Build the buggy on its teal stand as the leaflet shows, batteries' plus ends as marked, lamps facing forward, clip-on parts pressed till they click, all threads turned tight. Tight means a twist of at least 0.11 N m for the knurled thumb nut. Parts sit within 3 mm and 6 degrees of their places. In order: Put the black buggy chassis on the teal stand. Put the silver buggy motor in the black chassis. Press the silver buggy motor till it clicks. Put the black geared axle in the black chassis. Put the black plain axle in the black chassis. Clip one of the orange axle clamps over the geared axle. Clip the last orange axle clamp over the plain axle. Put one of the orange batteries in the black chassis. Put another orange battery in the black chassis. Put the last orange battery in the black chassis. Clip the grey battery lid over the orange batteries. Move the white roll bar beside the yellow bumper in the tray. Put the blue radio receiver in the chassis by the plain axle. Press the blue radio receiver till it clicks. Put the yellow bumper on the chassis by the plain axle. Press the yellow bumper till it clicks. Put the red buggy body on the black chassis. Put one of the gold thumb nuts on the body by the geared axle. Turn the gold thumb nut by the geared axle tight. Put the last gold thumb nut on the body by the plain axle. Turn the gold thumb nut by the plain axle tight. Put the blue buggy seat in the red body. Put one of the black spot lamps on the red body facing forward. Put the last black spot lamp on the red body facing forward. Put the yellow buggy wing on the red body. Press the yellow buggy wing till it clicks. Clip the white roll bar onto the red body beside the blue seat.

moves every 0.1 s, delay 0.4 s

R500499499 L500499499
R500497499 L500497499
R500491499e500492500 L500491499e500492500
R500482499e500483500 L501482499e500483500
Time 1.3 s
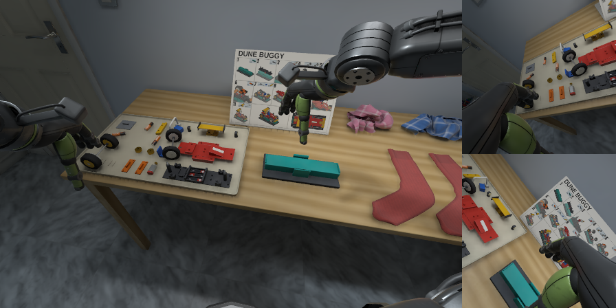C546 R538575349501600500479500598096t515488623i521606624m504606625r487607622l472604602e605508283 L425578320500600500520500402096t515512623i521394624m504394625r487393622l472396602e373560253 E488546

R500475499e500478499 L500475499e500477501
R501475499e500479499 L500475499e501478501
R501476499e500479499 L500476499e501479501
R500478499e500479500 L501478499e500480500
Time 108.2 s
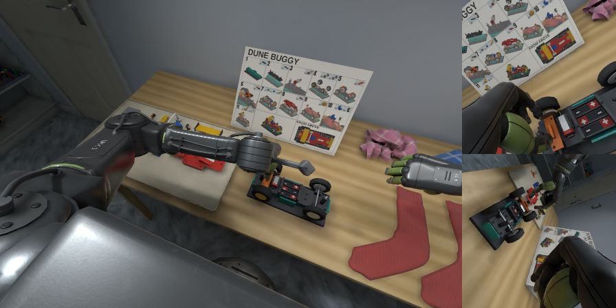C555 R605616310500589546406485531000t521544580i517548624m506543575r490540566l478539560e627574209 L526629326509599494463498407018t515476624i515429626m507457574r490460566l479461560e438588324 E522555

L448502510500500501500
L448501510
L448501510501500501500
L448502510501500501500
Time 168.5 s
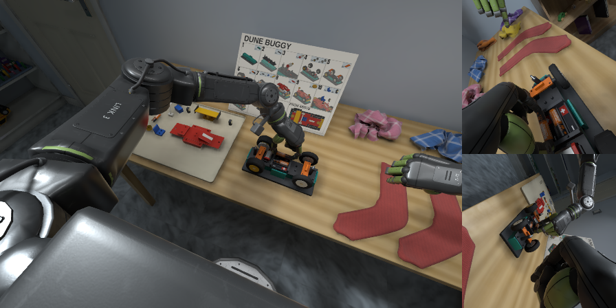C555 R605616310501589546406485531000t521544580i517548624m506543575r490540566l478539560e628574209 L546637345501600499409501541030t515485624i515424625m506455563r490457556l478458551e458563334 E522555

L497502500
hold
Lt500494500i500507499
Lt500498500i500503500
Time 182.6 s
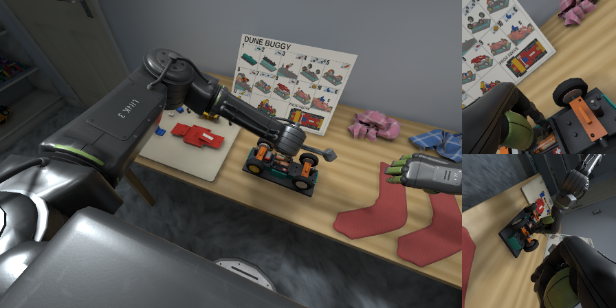C555 R605615311501589546406485531000t521544580i517548624m506543575r490540566l478539560e628574211 L549639345501600500457500410000t513463624i519454624m507455563r490457556l478458551e468558334 E522555

L499498501t503489497i500506497e501499500
L499494501t502492498i498500500m500500502r500500501l501501501
L497491500t503490497i500506497m500500503r500501502l501502502
L493488499i500505498l501501502
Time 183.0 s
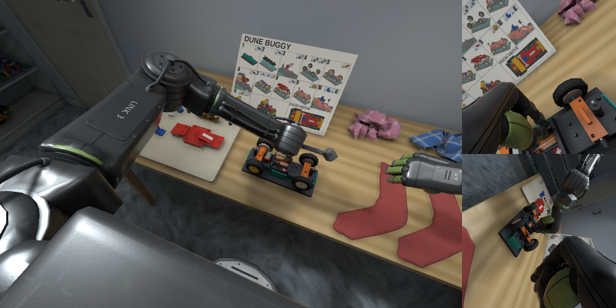C555 R605616310501589546406485531000t521544580i517548624m506543575r490540566l478539560e628574210 L549639344500600499457499410000t513463625i519454624m507455563r490457556l478458551e467560333 E522555

L491488499t503490497i501507497m500500501r500500501l500500501
L490488500m500500498r500499499l500499499
L493491500
L496495500r499499498
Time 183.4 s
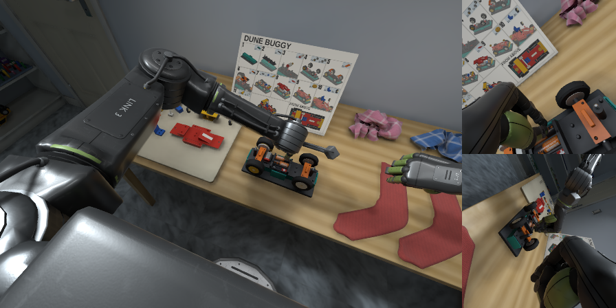C555 R605616310501589546406485531000t521544580i517548624m506543575r490540566l478539560e627574209 L548636344500600499457499410000t513461624i518452625m507455565r490458558l479459553e466557333 E522555

Lt503494499i500504499m500500499l500500499
Lt502496499i500502499m500500501r500500501l500501501
Lm500500503r500501502l501501502
L494494502t502499499i500499500l500500501
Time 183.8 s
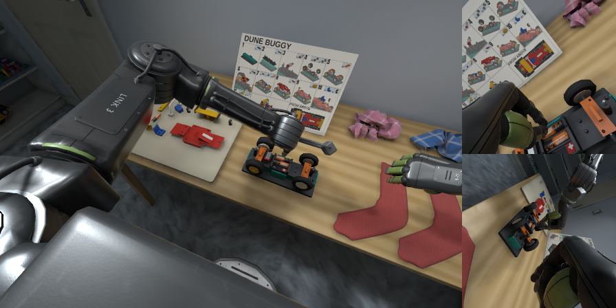C555 R605616310501589546406485531000t521544580i517548624m506543575r490540566l478539560e628574209 L545633344500600500457500410000t513460624i518451625m507455564r490457557l478458552e463555334 E522555

L485485506500500501500t502511500i498484503m500501505r500500503l500500502
L473482512501501502500t502524500i498467503m500500506r500500504l501503504e478483504
L460486518502501504500t501527500i498466501m500500506r500501504l501502506
L452492522502501504500i499475498m500500505
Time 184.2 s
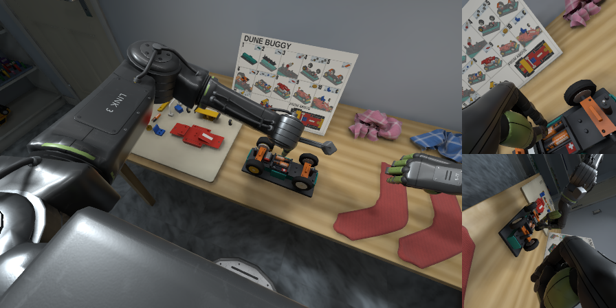C555 R605616310501589546406485531000t521544580i517548624m506543575r490540566l478539560e627574209 L544632344500600500457500410000t513462625i518452624m507456566r490458558l478459553e462555334 E522555

L449496522501501504500t500509499r500500502e458491498
Re500500501 L449498522501501504500i500496498r500500502e460491496
L450500522502501504500t501500500r500500502l500500501e461494494
L451500524502501504500e462495492
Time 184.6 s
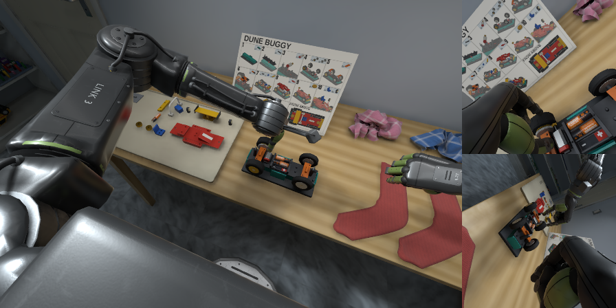C555 R605615310501589546406485531000t521544580i517548624m506543575r490540566l478539560e628573209 L527626353495600502456500410036t514489625i515419626m507456573r490459563l479461559e448549335 E522555

L450504523502501505500r500501501e465498491
L450501523502501504500r500501501e465497489
L450502523502501504500e467498488
L449506522502501504500e469501487
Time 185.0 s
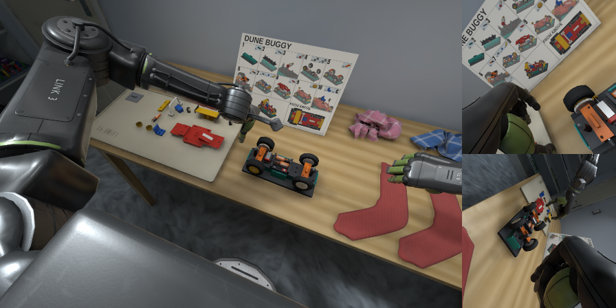C555 R605615310501589546406485531000t521544580i517548624m506543575r490540566l478539560e628573209 L505626363489599505455499411038t515490624i515417625m507456574r490459565l478461560e431545332 E522555

L450504523503501504500e471504486
L450504523503501504500e471510485
L450505522502500504500
L450504523502500504500
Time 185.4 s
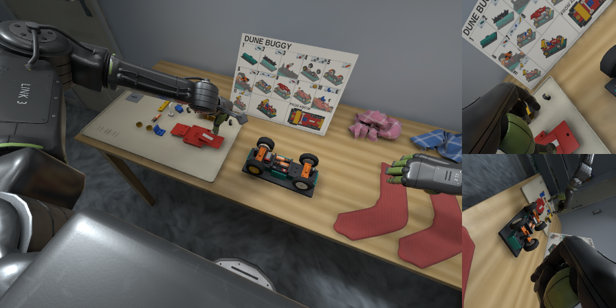C555 R605616310501589546406485531000t521544580i517548624m506543575r490540566l478539560e628574209 L487628372484598507454499411038t515489624i515417625m507456574r490460566l478461560e417545327 E522555

L450507522502501504500e480508486
L451505522502501504500
L451505522502501504500
L451505523503501504500
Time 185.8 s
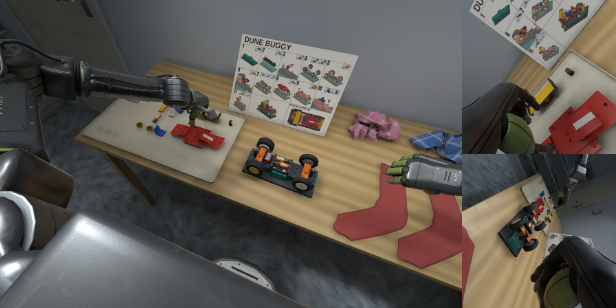C555 R605617310501589546406485531000t521544580i517548624m506543575r490540566l478539560e628574209 L466631383478597511453499412038t515489624i515417625m507456574r490460566l478461560e405549321 E522555

L451507522503501505500
L452507522503501504500
L454507521502501504500
L462508517502501503500
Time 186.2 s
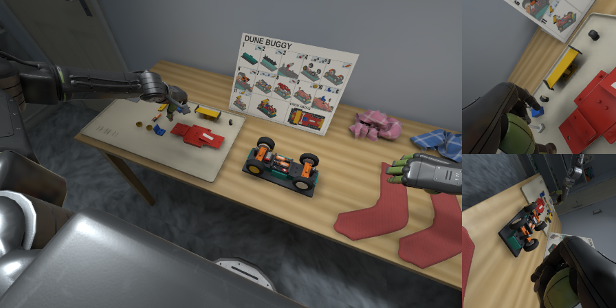C555 R605615310501589546406485531000t521544580i517548624m506543575r490540566l478539560e628573209 L442634395472595515451499413038t515489624i515417625m507456574r490460566l478461560e399550316 E522555

L474510511502501502500
L485509506501500502500
hold
hold
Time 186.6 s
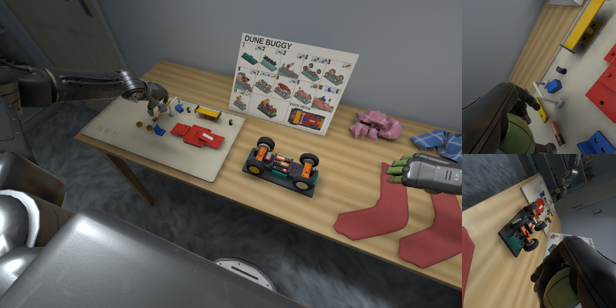C555 R605616310501589546406485531000t521544580i517548624m506543575r490540566l478539560e628573209 L424638403467593518450499413038t515489624i515417625m507456574r490460566l478461560e398552315 E522555

L500498499
hold
L500499499
hold
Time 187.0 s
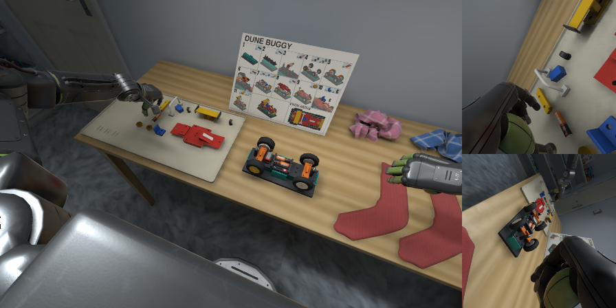C555 R605616310501589546406485531000t521544580i517548624m506543575r490540566l478539560e628573209 L421640404466592518450499413038t515489624i515417625m507456574r490460566l478461560e399553316 E522555

L500500499
L500507500501499500500
L501514500501497499500
L501518500501496499500
L502518501501496500500
L501514501
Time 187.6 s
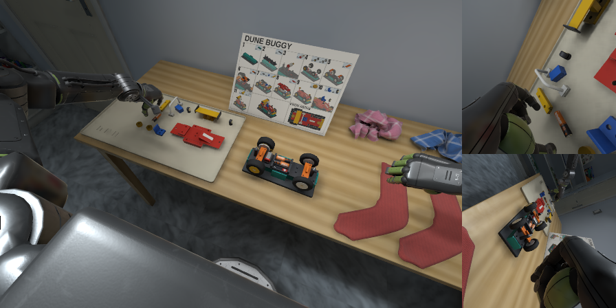C555 R605616310501589546406485531000t521544580i517548624m506543575r490540566l478539560e628573209 L421641405466592518451499413038t515489624i515417625m507456574r490460566l478461560e400554316 E522555

L500509500
L499507499
L500507498
hold
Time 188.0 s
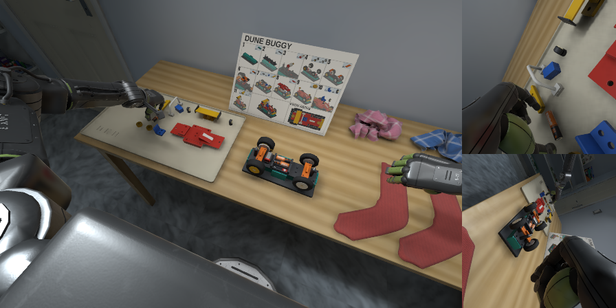C555 R605616310501589546406485531000t521544580i517548624m506543575r490540566l478539560e628574209 L422649405466592517455500411038t515489624i515417625m507456574r490460566l478461560e403559318 E522555

L500501499
L500500499
Lt500495500i500505500
hold
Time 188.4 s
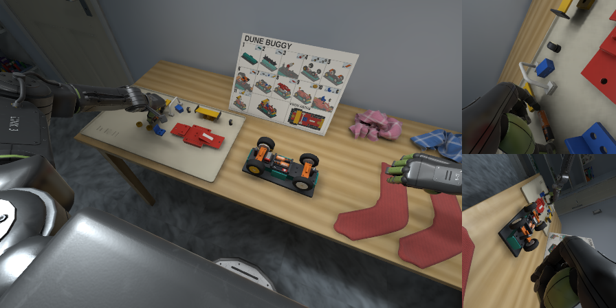C555 R605616310501589546406485531000t521544580i517548624m506543575r490540566l478539560e628573209 L422651405465592518455500411038t515490624i515417625m507456574r490460566l478461560e404561319 E522555

hold
Lt501496500i500505500
Lt501496500i500505500
Li500505500
Lt501499500i501502500
